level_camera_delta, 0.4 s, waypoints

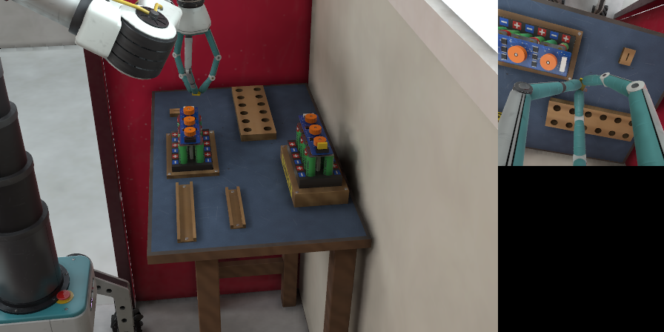R -128 688 1389, 0 100 0, 17 0 98, 7, tips 0 -6 198, 11 3 199, -12 4 199. Camera 804, 0 55 84, 100 1 0

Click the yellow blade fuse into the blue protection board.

R495493444499595500493t500500500i491499498m509498497
